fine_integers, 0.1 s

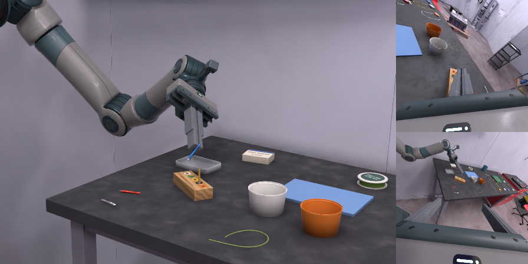R 501 -302 277, 52 67 -53, 86 -44 27, 128. L 764 149 101, 57 -67 -47, -36 -72 59, 3. Camera 1570 -933 519, -57 77 -28, 80 60 1
50093,-30217,27713,-20554,-14758,-13369,12800,76448,14946,10092,21919,-1445,9189,279

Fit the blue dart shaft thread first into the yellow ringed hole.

50070,-30227,27713,-20558,-14770,-13376,12800,76425,15039,9988,21878,-7365,11869,0
